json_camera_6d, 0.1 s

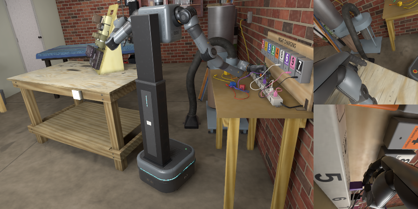R 752 -180 1556, -1 76 -65, 83 -36 -43, 0, tips 15 40 107, 24 52 109, 6 45 64, -14 42 57. L -255 -557 2123, -3 97 22, -88 8 -47, 71, tips 17 13 122, 29 -104 124, 6 -44 75, -13 -40 67. Base. Camera 1438, -8 -92 -39
{"right": {"position": [0.752, -0.180, 1.556], "rotation": [0.563, 0.542, 0.624, 0.827, -0.359, -0.433], "gripper": 0.000, "thumb": [0.015, 0.040, 0.107], "index": [0.024, 0.052, 0.109], "middle": [0.006, 0.045, 0.064], "ring": [-0.014, 0.042, 0.057]}, "left": {"position": [-0.255, -0.557, 2.123], "rotation": [0.473, 0.209, -0.856, -0.881, 0.079, -0.467], "gripper": 0.071, "thumb": [0.017, 0.013, 0.122], "index": [0.029, -0.104, 0.124], "middle": [0.006, -0.044, 0.075], "ring": [-0.013, -0.040, 0.067]}, "base": [0.000, 0.000, 0.000]}

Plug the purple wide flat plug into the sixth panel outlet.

{"right": {"position": [0.750, -0.171, 1.557], "rotation": [0.548, 0.553, 0.628, 0.836, -0.345, -0.427], "gripper": 0.001, "thumb": [0.019, 0.051, 0.100], "index": [0.023, 0.037, 0.099], "middle": [0.006, 0.044, 0.064], "ring": [-0.014, 0.042, 0.056]}, "left": {"position": [-0.252, -0.558, 2.121], "rotation": [0.473, 0.210, -0.855, -0.880, 0.077, -0.468], "gripper": 0.071, "thumb": [0.017, 0.013, 0.122], "index": [0.029, -0.106, 0.124], "middle": [0.006, -0.043, 0.075], "ring": [-0.013, -0.040, 0.067]}, "base": [0.000, 0.000, 0.000]}
